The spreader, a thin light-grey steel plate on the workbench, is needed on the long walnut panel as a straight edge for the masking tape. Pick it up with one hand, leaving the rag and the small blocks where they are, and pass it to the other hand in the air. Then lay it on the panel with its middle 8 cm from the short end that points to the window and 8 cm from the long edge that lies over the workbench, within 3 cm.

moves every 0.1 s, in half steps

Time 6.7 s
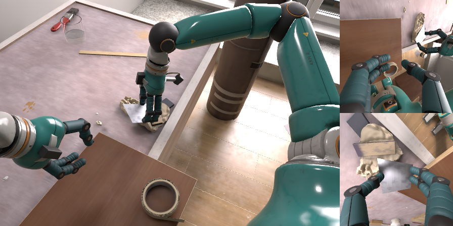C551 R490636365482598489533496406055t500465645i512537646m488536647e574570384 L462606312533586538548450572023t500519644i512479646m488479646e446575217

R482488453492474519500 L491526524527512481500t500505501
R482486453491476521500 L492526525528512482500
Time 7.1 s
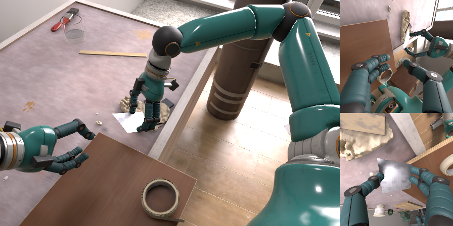C551 R485633353469592477553496415055t500465645i512537646m488536647e576570384 L460612319551568553544427552029t500524645i512478646m488478646e444589217

R482490456492474519500 L500532531527512481500
R484490463493478515500 L513534534520508485500
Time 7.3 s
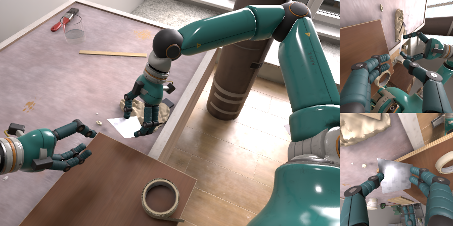C551 R483631348465589471562498421055t500465645i512537646m488536647e575570384 L460615323559558556541419542029t500524645i512478646m488478646e444597219

R486492470494484513500 L524532533511504493500
R492496478497490510500 L522520524505502497500
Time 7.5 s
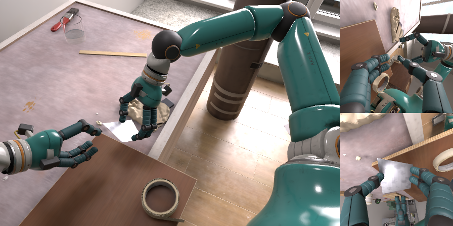C551 R481630344463587467567500426055t500465645i512537646m488536647e575570384 L463619326561554558539416537029t500524645i512478646m488478646e445601221

R497498487498494506500 L511512512
L505504504
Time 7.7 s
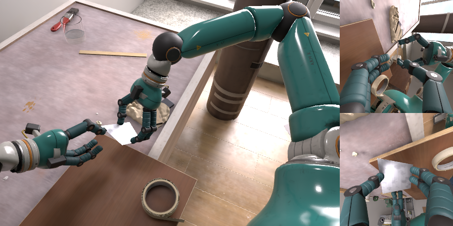C551 R481630343462586465569501427055t500465645i512537646m488536647e575570384 L464620328562553558538415536029t500524645i512478646m488478646e446602222

L502502501
R500500500
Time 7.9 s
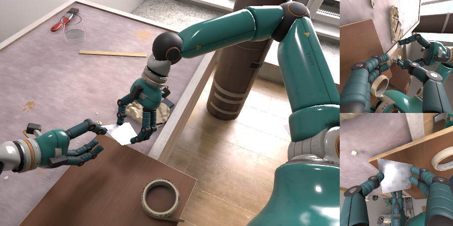C551 R481630343462585465569501427055t500465645i512537646m488536647e575570384 L465620328562553558538415536029t500524645i512478646m488478646e446602222

hold
L502500501t500497500i500503500m500503500
L508504509t500496500i500504500m500504500e501494506
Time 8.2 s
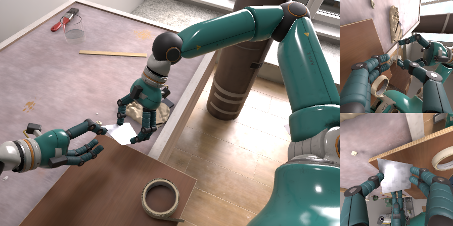C551 R481630342462585465569501427055t500465645i512537646m488536647e575570384 L465620328562553558538415536028t500523645i512478646m488478646e446602223

L519510518502500501500i500504500m500504500
L523514522t500496500i500504500m500504500
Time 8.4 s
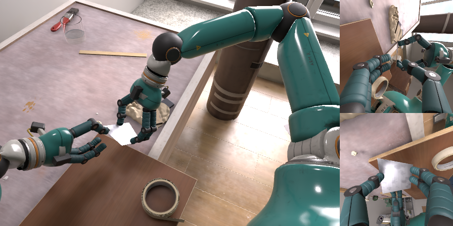C551 R481630342462585465569501427055t500465645i512537646m488536647e575570384 L467621330562553558539415536022t500520645i512481646m488481646e446602224

L525516523t500496500i500504500m500504500
L520516519i500504500m500504500
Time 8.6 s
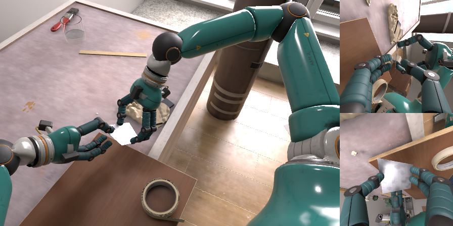C551 R481630342462585465569501427055t500465645i512537646m488536647e575570384 L469623333562553559539415536018t500518645i512483646m488483646e447603226

L516514516t500496500i500504500m500504500
L512510510t500496500i500504500m500504500
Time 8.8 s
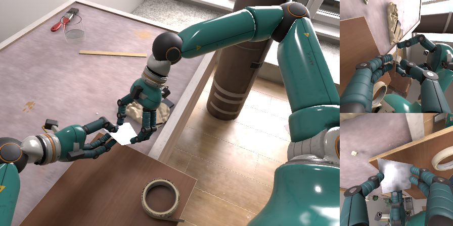C551 R481630342462585465569501427055t500465645i512537646m488536647e575570384 L471625335562553558539415536014t500516645i512485646m488485646e447604227

L508506506i500504500m500504500
L505504504t500496500i500504500m500504500
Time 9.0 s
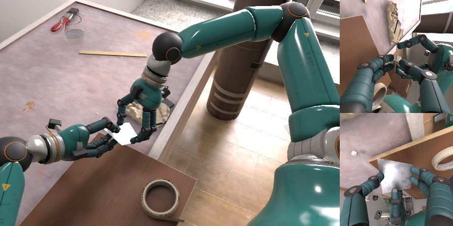C551 R481630342462585465569501427055t500465645i512537646m488536647e575570384 L472625335562553559539415536009t500514645i512488646m488488646e447604228

L503502503t500496500i500504500m500504500
Li500504500m500504500
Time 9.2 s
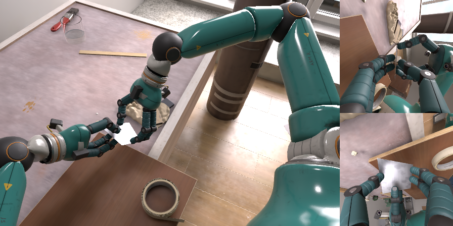C551 R481630342462585465569501427055t500465645i512537646m488536647e575570384 L472626336562553559539415536004t500511645i512490646m488490646e448604228

Lt500496500i500504500m500504500
L500500500t500496500i500505500m500505500
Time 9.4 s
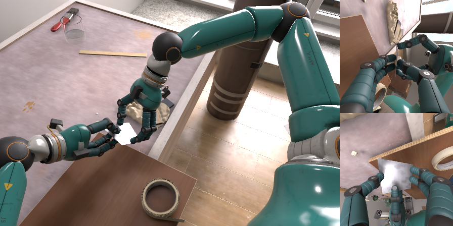C551 R481630342462585465569501427055t500465645i512537646m488536647e575570384 L472626336562553559539415536002t500510645i512491646m488491646e448604228

Lm500502500
Lt500494497i500505498m500505498
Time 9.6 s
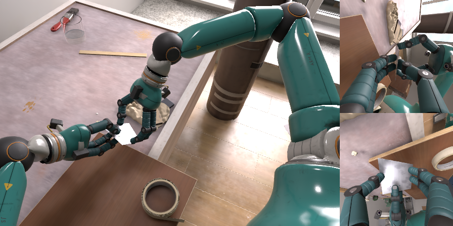C551 R481630343462585465569501427053t500465645i512533646m488537647e575570384 L472626336562553559539415536000t500509646i512493647m488493647e448604228

Lt500487492i500510494m500511494
Lt500481489i500515492m500516492
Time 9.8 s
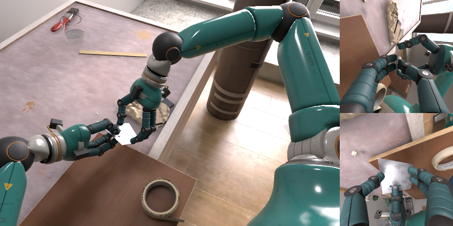C551 R481630343462585465569501427052t500465645i512532646m488537647e575570384 L472626336562553559539415536000t500508645i512494646m488494646e448604228

Lm500515492
hold
